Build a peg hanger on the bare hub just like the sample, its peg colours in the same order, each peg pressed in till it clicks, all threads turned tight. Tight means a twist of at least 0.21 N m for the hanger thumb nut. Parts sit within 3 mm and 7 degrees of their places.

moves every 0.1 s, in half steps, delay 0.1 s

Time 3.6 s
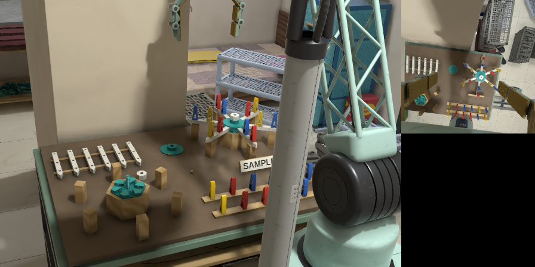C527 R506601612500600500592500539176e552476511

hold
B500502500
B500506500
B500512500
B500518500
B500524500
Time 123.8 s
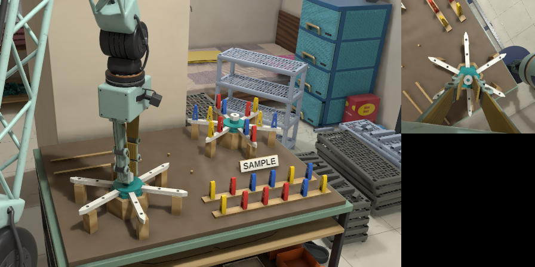C527 R459660511500600500467500405029e442477449

R500500500500502500507
hold
hold
R500500500500496500500
R500500500500476500500
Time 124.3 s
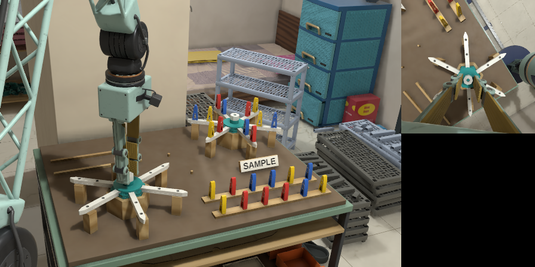C527 R459660511500600500467500406036e442477449

R500500500500456500500
R500500500500446500500
R500500500500450500464
R500500500500470500500
R500500500500490500500
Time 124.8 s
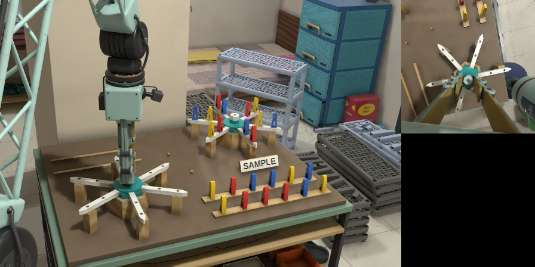C527 R459660512500600500506500400035e442477449

hold
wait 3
R500500500500504500500
R500500500500508500500
R500500500500510500500
R500500500500510500500
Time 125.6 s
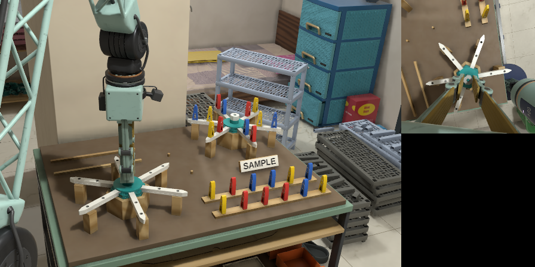C527 R459660511500600500506500400027e442477449

R500500500500508500500
hold
R500500500500506500500
hold
hold
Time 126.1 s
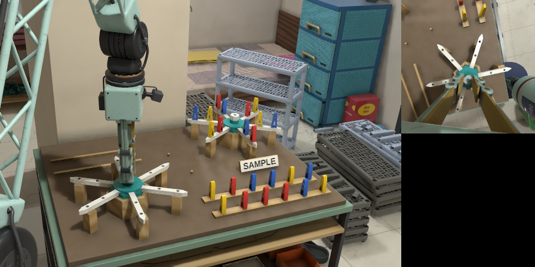C527 R459660511500600500502500400027e442477449

R500500500500504500500
hold
hold
R500500500500504500510
hold
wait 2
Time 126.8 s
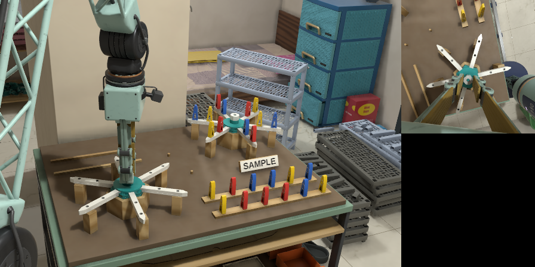C527 R459660511500600500500500400036e442477449

hold
hold
R500490500
R500472500
R516460504500506500500
R543462511500518500500
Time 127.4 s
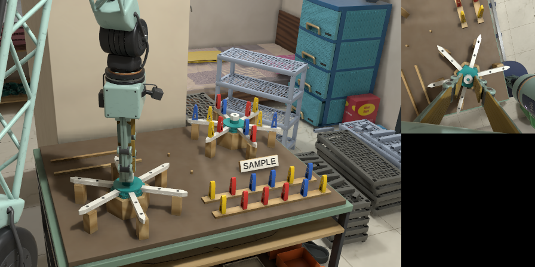C527 R459658511500600500499500400037e441476447

R574478522500530502495
R599500527500540502500
R616514534498546500500
R622518535498546498500
R622518535501548496500
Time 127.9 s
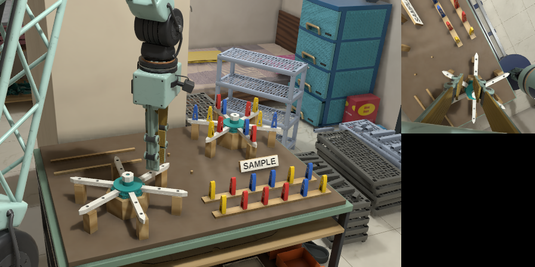C527 R483654518498600499466499406032e456480450

R622520533501548496500
R620520533501548494500
R622520535501548494500
R622518535501548494500
R622520533501548494500
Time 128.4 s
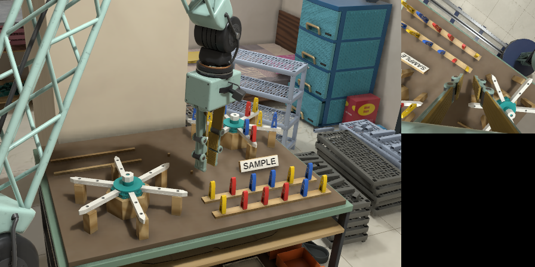C527 R515659528497600499428498430032e475491460

R611520531501544494500
R597518527503538494500
R572518519503528494500
R547518511503518494500
R523518508501510494500
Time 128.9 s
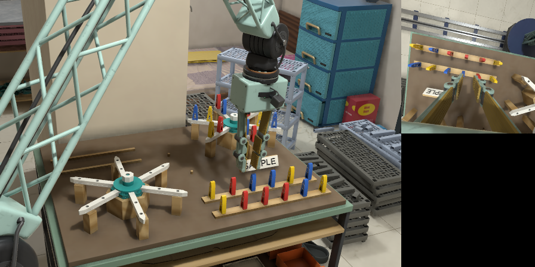C527 R540663535498600499409497459032e489501465

R510514504
hold
hold
hold
R500502500
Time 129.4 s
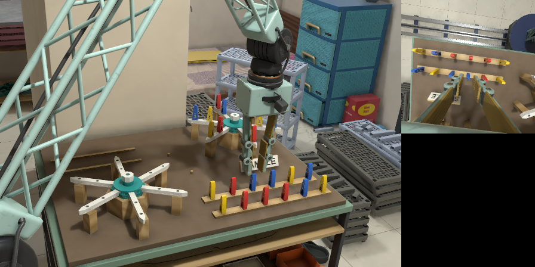C527 R542666536500600500408499461032e489502466

hold
hold
R500514500
R500530500
R500544500
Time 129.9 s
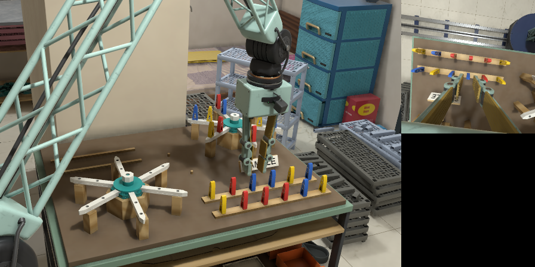C527 R542667536500600500408500461032e489503467

R500544500
R500536500
R500524500
R500514500
R500508500502500498468
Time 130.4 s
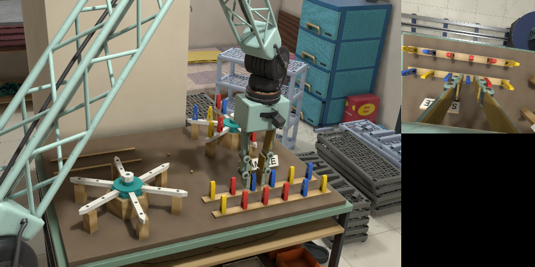C527 R542677536500600499408500461032e493508471

hold
hold
hold
hold
hold
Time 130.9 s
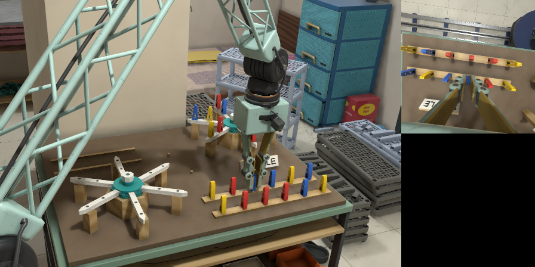C527 R542678536500600500408501461011e493508471

hold
R500496500
R500490500
R500476500
R500462500
R492440499498498502500
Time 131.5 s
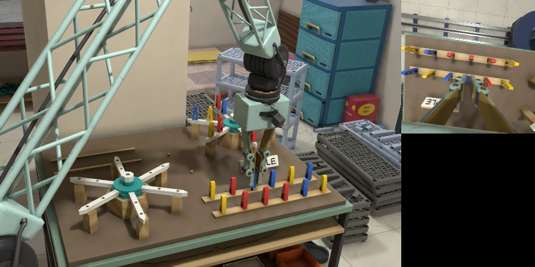C527 R542674536501600501408501461011e492506470

R480426497498494502500
R445434491500486500500
R409454486500476500500
R387468483498472500500
R381474482497470504500
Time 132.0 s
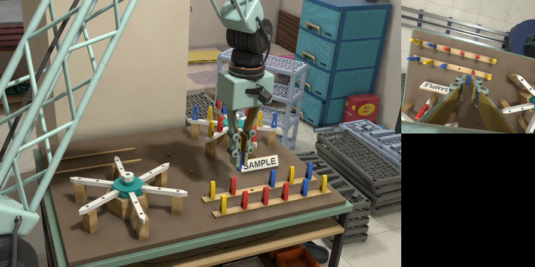C527 R528659533502600501414502449011e480495462

R380480479497468506500
R380482479497468506500
R379482481497470504500
R379482481497470504500
R377482481497470506500
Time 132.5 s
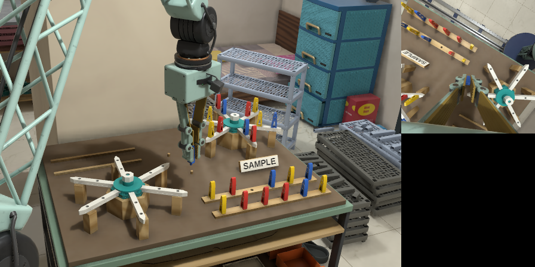C527 R492653527503600501434503425011e457482453

R377480481497468506500
R379482481497468506500
R378484479497470506500
R378492479497470506500
R377500481499468506500
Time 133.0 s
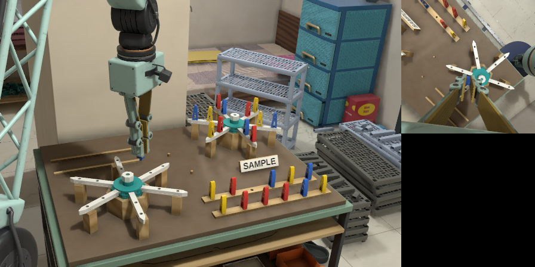C527 R462648522503600501456502410011e442476447

R379514481499468506500
R383526482497470506500
R397532484497474506500
R417532487499480506500
R447532492501486508500
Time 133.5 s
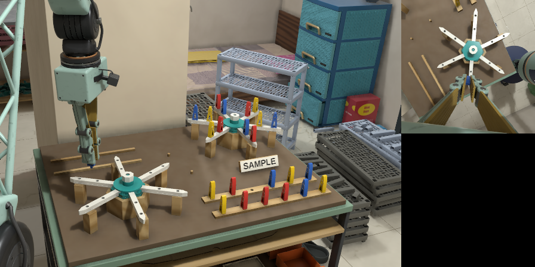C527 R431654517503600500483501402011e425475447

R474530496
R492522499499498506500
R498512500
hold
hold
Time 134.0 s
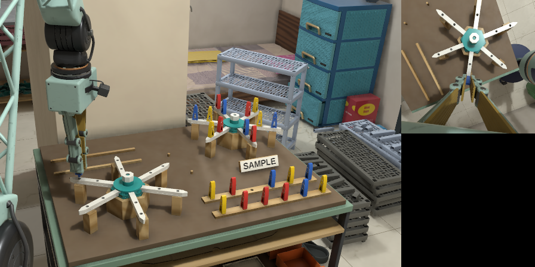C527 R427659516500600500486500401011e425476451

hold
R500502500
R500506500
R500510500
R500512500
R500512500
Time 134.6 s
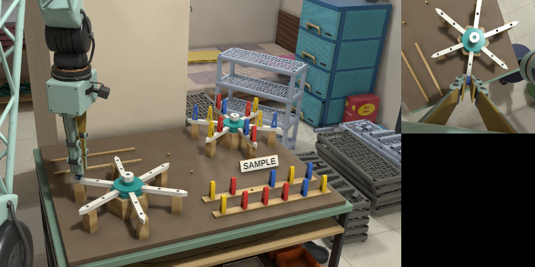C527 R427661516500600500486500401011e425477452

R500510500
R500510500
R500510500
R500510500
hold
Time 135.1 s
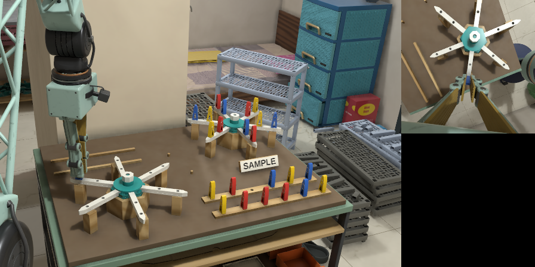C527 R427662516500600500486500401011e425478454

R500512500
hold
R500500500
hold
hold
hold
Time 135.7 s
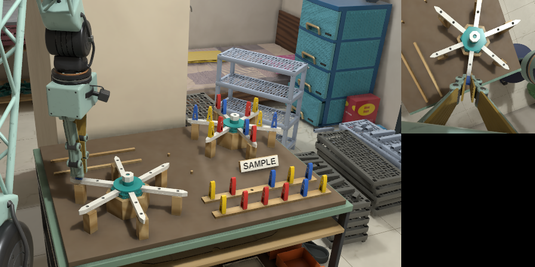C527 R427662516500600500486500401011e425478453

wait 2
R500500502500502500500
R499500504
R501500506500502500500
R501500506500504500500
hold
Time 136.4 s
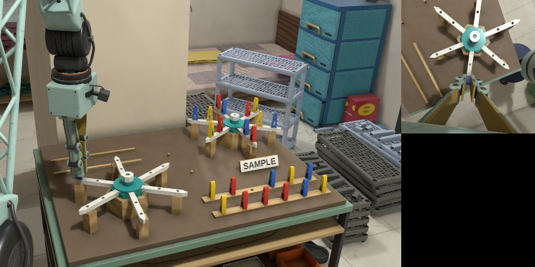C527 R427662517500600500485500401011e425478454

R500500502502500500521
hold
hold
hold
hold
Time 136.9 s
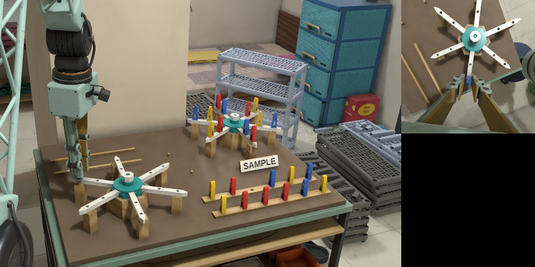C527 R427662517500600500484500401032e425478454

hold
R500498500
R500482500
R502462500
R506440499500502498500
R516434500498506500500
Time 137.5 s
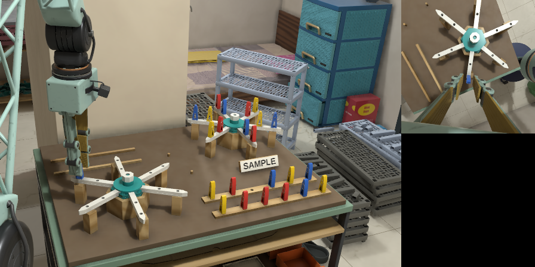C527 R427658517500600501484500401032e425476450

R544454503498516500500
R576484508498526500500
R602506510500534500500
R616512508500538500500
R622514507498540498500
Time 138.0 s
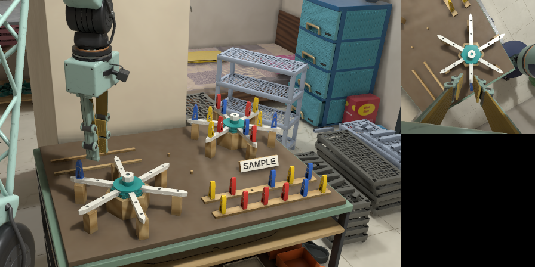C527 R442649518499600500466500406032e432473444

R622516507499540496500
R622518509501540496500
R622522509501540494500
R622526509499540494500
R620528508499540494500
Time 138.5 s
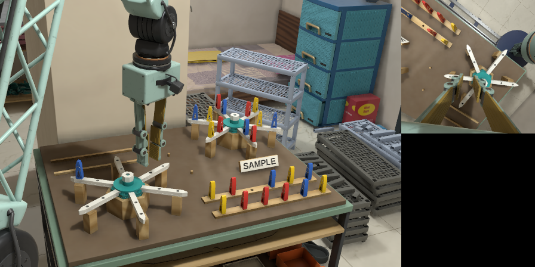C527 R475653521497600500434498425032e450478450

R620530506499540494500
R614530508501538494500
R602530508501534494500
R582528505501528494500
R554524504501518494500
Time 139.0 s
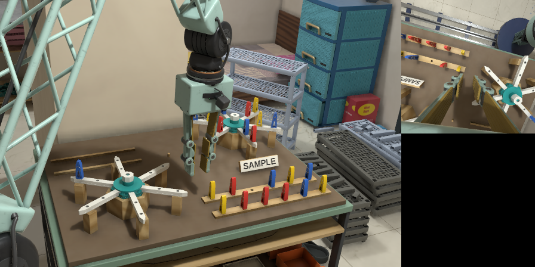C527 R505661523497600500412497453032e468487457

R530522503501510494500
R514516500
R504512499
R500506500
hold
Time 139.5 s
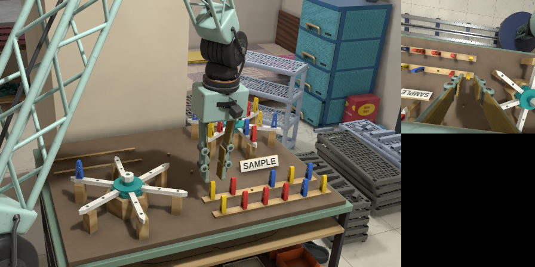C527 R514666523499600500408499461032e474491460

hold
hold
R500514500
R500530500
R500544500
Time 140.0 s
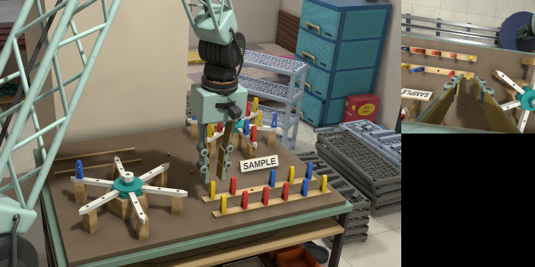C527 R514668524500600500408500461032e475492461

R500544500
R500536500
R502524500
R500512500
R500508500500500498468
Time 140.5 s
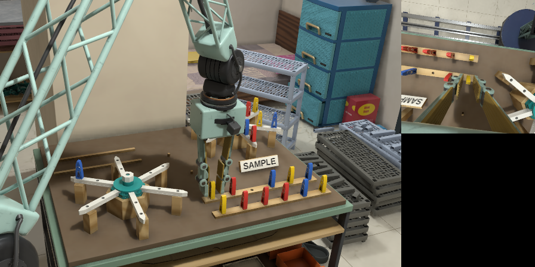C527 R514677524500600500408500461032e478496466

hold
R500502500500500500500
hold
hold
hold
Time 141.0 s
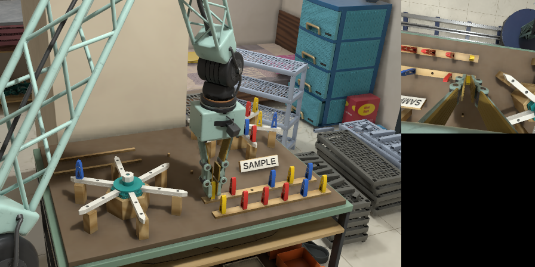C527 R514678524500600500408500461011e478497466

R500500500
R500496500
R498490500
R496480499
R488470498500496500500
R466460495500486500500
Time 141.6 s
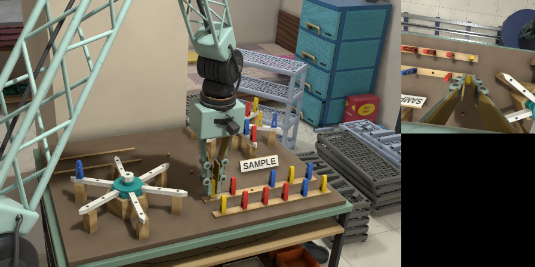C527 R513676524500600500408500461011e477495465

R442452493500478500500
R418448491498470500500
R403446489498462502500
R394446490497460504500
R394446490497460504500
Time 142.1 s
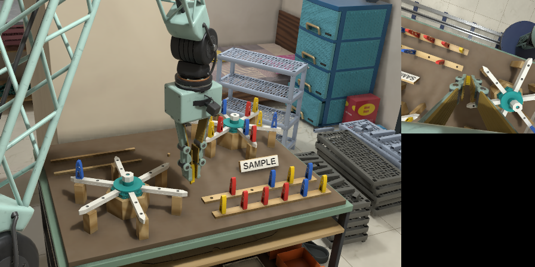C527 R496663521502600501419502441011e462485456

R392446489497458506500
R392450489497458506500
R388462489497458506500
R386476488497456506500
R387496487497456506500
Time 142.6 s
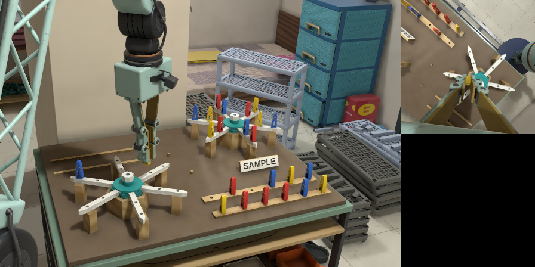C527 R467649518503600501448502414011e443475445

R390518489499458506500
R408536492499466506500
R434542494499476506500
R462538494499486506500
R482530497501492506500
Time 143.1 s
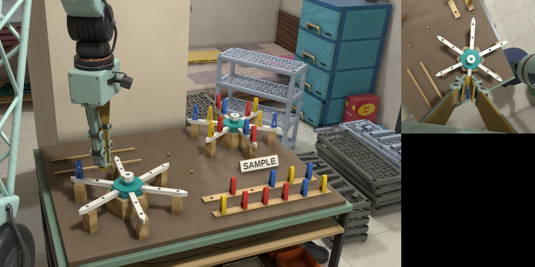C527 R440655515502600500481500402011e431475448

R494520499
R500512500500500502500
hold
hold
R500500500
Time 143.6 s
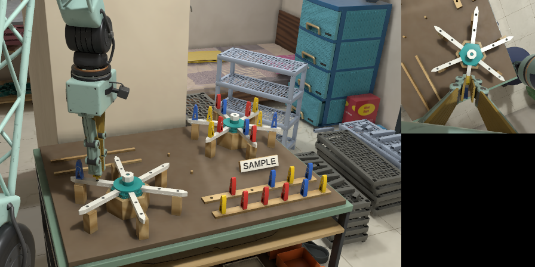C527 R439659515500600500483500401011e431476450

hold
hold
R498504500
R498510500
R500512502
R500510502
